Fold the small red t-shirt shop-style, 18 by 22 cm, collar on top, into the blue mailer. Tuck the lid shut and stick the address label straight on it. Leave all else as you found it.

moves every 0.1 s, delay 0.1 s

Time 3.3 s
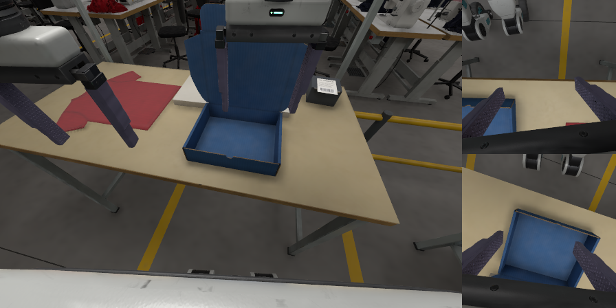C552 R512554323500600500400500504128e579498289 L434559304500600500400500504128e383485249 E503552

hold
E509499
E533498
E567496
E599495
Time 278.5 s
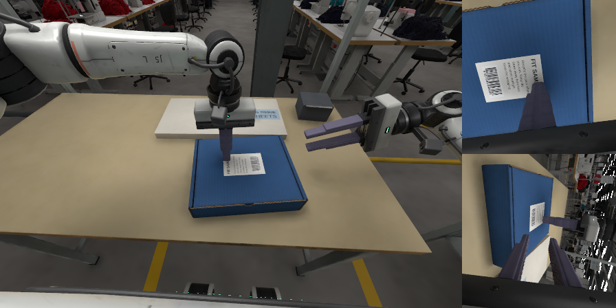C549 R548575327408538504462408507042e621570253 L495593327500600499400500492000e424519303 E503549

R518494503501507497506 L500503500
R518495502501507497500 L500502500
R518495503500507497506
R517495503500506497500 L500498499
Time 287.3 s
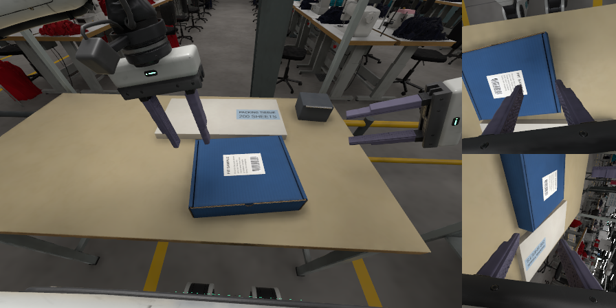C549 R572568331420550533454413519070e632555237 L475566315517599500401517500067e396514290 E503549

L475496499500501498508
L476497500500501497500
L476498500500501497505
L477498499500501498500
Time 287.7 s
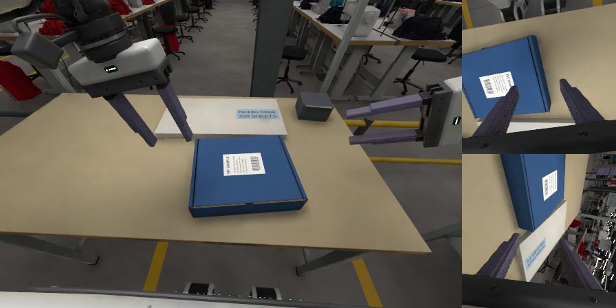C549 R572568331420550533454413519070e632555237 L464564315521598500402521501080e386516283 E503549

L480498499500501498500
L482498499500501498500
L482499499499501499500
L484499499499501499500
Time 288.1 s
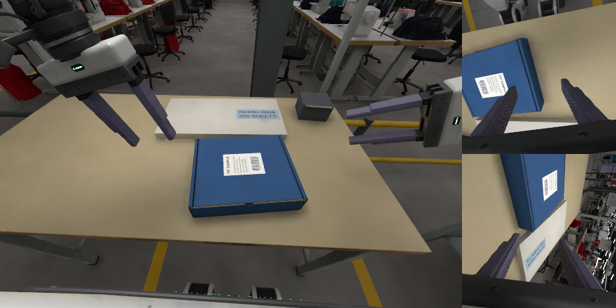C549 R572568331420550533454413519070e632555237 L455563315525597500403525503080e379520276 E503549

L487499500500501499500
L492500500
hold
L500500500500500500500
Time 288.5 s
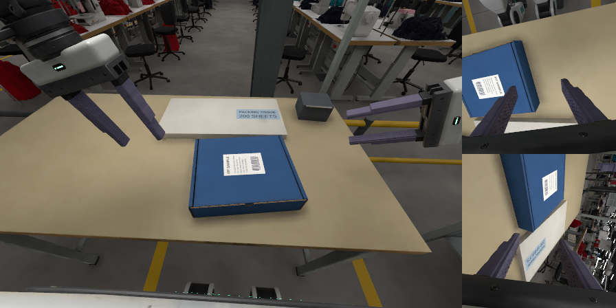C549 R572568331420550533454413519070e633555237 L450563314526597499403526504080e376522273 E503549

hold
hold
hold
hold
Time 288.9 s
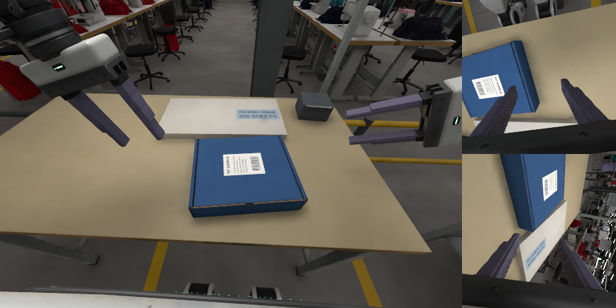C549 R572568331420550533454413519070e632555237 L450563314526597499404526504080e376522272 E503549

hold
hold
hold
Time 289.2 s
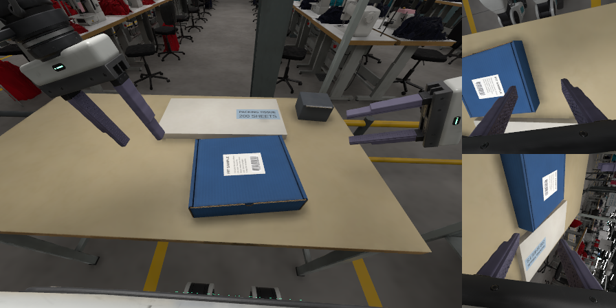C549 R572568331420550533454413519070e632555237 L450563314526597499403526504080e376522273 E503549

hold
hold
hold
hold
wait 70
done
